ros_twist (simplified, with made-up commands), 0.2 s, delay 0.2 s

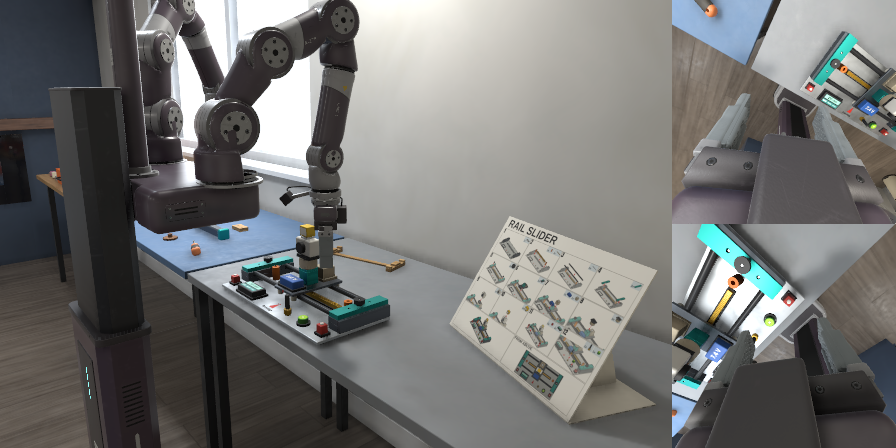R 275 -217 203, 1 1 -100, -61 -79 -2, 80. L 304 351 351, 0 0 -100, 34 -94 0, 80. Base. Camera -410 -1140 567, 59 77 -24, 79 -61 -1

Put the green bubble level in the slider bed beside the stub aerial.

right_twist: {linear: {x: 0.039, y: -0.172, z: 0.220}, angular: {x: -0.03, y: -0.02, z: 0.28}}
right_gripper: {position: 0.080}
left_twist: {linear: {x: -0.002, y: 0.000, z: 0.000}, angular: {x: 0.00, y: 0.00, z: 0.00}}
left_gripper: {position: 0.080}
cmd_vel: {linear: {x: 0.000, y: 0.000}, angular: {z: 0.00}}
